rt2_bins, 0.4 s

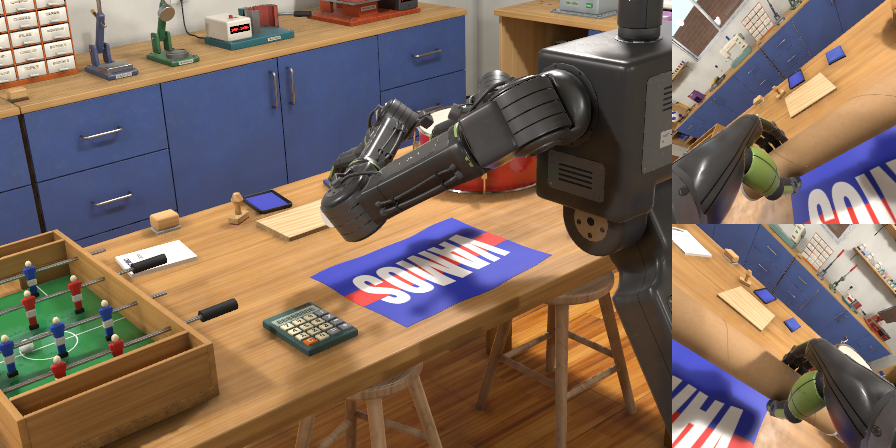R 584 -126 156, 9 1 -100, 99 8 9, 49, tips 16 13 125, 21 77 126, 4 77 125, -12 77 121, -27 76 109. L 570 125 161, 10 2 -100, -99 -9 -10, 50, tips 15 -12 124, 21 -77 125, 4 -78 125, -13 -78 121, -27 -74 109. Base. Camera -843 1207 851, 75 -54 -39, -60 -79 -6

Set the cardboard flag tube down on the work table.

0 67 142 91 128 135 123 165 128 128 128 128 128 128 128 128 128 128 128 128 128 128 128 69 142 89 127 137 122 161 128 128 128 128 128 128 128 128 128 128 128 128 128 128 128 128 128 128
